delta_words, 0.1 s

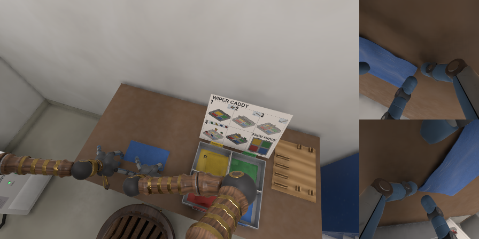R -113 1057 242, 26 88 40, 49 -48 73, 16, tips 0 -18 179, 146 0 157, 0 18 179, -146 0 157. L -336 1058 309, 26 88 40, -49 48 -73, 16, tips 0 18 179, 143 0 160, 0 -18 179, -146 0 157. Base. Camera 1090, 0 88 48, 100 0 0

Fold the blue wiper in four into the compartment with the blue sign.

R left 1 up 3 near 2 tipnear 1 open 1i500500500m500500500r500500500 L left 3 up 4 tipnear 1 tipleft 1t500500500i503500497m500500500r500500500 B500500500
